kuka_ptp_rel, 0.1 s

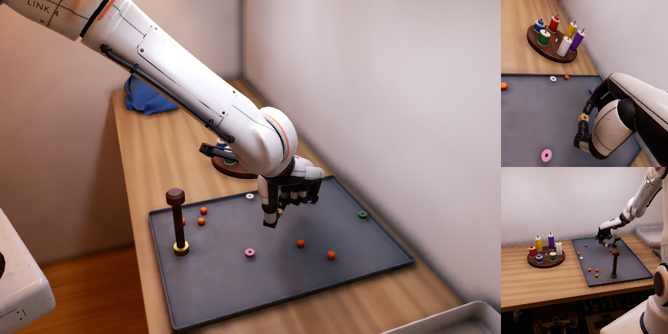R joints 35 27 105 45 44 -109, 614 -236 66, 2 1 -100, 94 34 2, 4, tips 24 48 154, 25 85 156, 9 63 89, -14 59 80, -31 59 72. Torso joints 521. Base. Camera 112 -676 603, 58 62 -53, 73 -68 1

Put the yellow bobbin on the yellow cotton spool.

PTP_REL {A1 -2.35, A2 -0.18, A3 -0.88, A4 -0.80, A5 -1.00, A6 3.50}
GRIP(0.0)
